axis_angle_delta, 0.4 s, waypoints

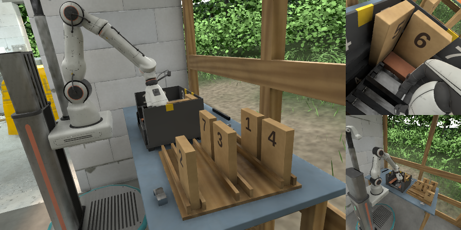R 466 -84 85, 3 28 -96, 7 -96 -27, 8, tips 22 52 176, 33 82 178, 8 80 177, -14 61 80, -31 60 72. Base. Camera 272 -1166 475, 21 92 -32, 96 -26 -11

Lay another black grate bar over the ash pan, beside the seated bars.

position: 0.0 0.3 -0.3; rotation: -1.00 0.03 -0.02 5.2; gripper: 0.0; thumb: 0.2 3.2 -1.3; index: -0.2 -1.5 -0.5; middle: -0.1 -1.6 -0.8; ring: 0.0 0.0 0.0; little: 0.1 0.0 0.0
base: 0.0 0.0 0.0
